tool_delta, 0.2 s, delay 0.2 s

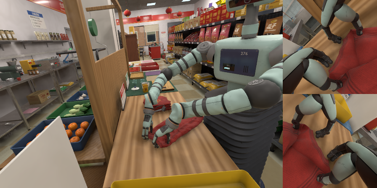R -7 500 615, 3 100 2, -47 3 -88, 47, tips 13 9 104, 18 69 105, 3 69 105. L 56 500 539, 4 100 3, 98 -4 21, 46, tips 12 -10 104, 18 -69 105, 3 -69 105. Base. Camera 1333, -4 37 93, 99 10 0

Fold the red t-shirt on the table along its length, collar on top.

R500498502505502499485t500507500i500491500m500492500 L499502502496501501486t500493500i500508500m500506500 B500500500
